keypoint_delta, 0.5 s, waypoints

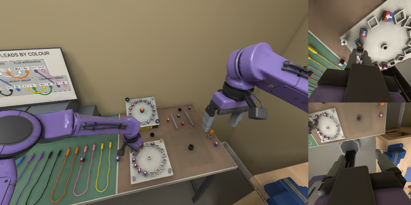R 222 311 275, 0 100 0, 98 0 20, 94. L -105 608 344, 0 100 0, 83 0 -56, 21. Base. Camera 653, 0 62 79, 100 0 0

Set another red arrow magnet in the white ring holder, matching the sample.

R500500499500500502500499502 L400480490515500501485500499 B499500500
